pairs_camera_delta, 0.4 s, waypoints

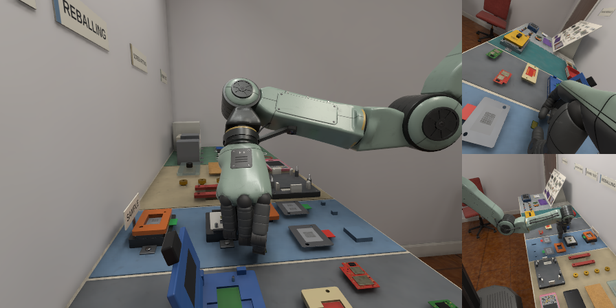R 46 146 398, 10 97 21, -12 22 -97, 8, tips 22 37 129, 24 76 130, 8 52 89, -13 49 79. Base. Camera 234, -2 -98 -20

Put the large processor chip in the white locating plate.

position x=+2 y=+15 z=+1 rotation rx=+0.0 ry=-0.7 rz=-0.2 grip=+1 thumb thumb_x=+0 thumb_y=-1 thumb_z=+0 index index_x=+0 index_y=+1 index_z=+1 middle middle_x=+0 middle_y=+0 middle_z=+0 ring ring_x=+0 ring_y=+0 ring_z=-1 | base forward=+0 left=+0 turn_left=+0.0
